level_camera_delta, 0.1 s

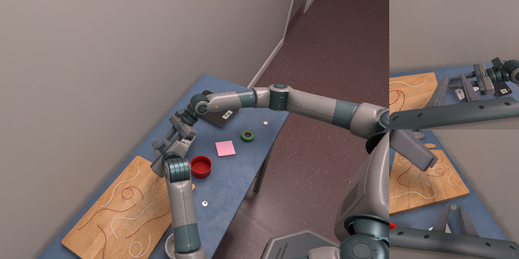R -153 1005 742, -62 68 -39, -53 0 85, 29. L -144 883 674, -31 55 78, 69 -44 58, 38. Base. Camera 1049, -1 76 65, 100 2 0

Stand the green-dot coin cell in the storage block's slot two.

R479516487500500500500 L500500500 B500500500
